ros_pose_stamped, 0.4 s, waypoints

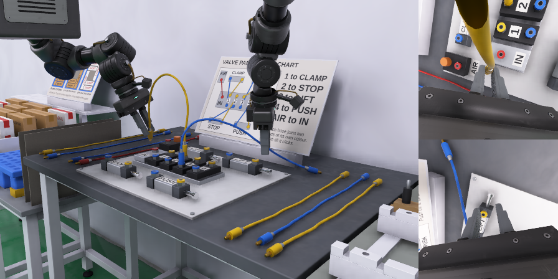R 550 -344 86, 21 7 -98, -83 -51 -22, 30. L 446 26 90, 32 -29 -90, -95 -6 -32, 14. Camera -284 -935 345, 70 67 -23, 69 -72 1
right_pose: {position: {x: 0.5503, y: -0.3437, z: 0.0863}, orientation: {x: -0.866, y: 0.488, z: -0.075, w: 0.082}}
right_gripper: {position: 0.0295}
left_pose: {position: {x: 0.4460, y: 0.0263, z: 0.0904}, orientation: {x: -0.693, y: 0.686, z: -0.224, w: 0.009}}
left_gripper: {position: 0.0137}

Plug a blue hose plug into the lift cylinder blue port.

right_pose: {position: {x: 0.6338, y: -0.3819, z: 0.0772}, orientation: {x: -0.912, y: 0.352, z: -0.206, w: -0.034}}
left_pose: {position: {x: 0.3337, y: -0.0464, z: 0.0972}, orientation: {x: -0.760, y: 0.577, z: -0.265, w: -0.135}}
left_gripper: {position: 0.0000}
